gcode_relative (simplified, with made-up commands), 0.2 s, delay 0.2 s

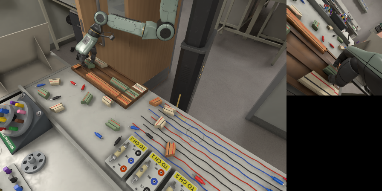R 424 264 35, 17 -3 -98, 20 98 0, 18, tips 20 31 149, 20 80 150, 8 54 76, -13 52 67. Base. Camera -247 852 637, 31 -62 -72, -88 -48 3

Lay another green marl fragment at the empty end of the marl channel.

G91 G1 X0.0 Y0.0 Z0.0 A0.0 B0.0 C0.0 S20.3
M100 (thumb) 0.0 -2.0 0.2
M100 (index) -0.1 1.1 0.0
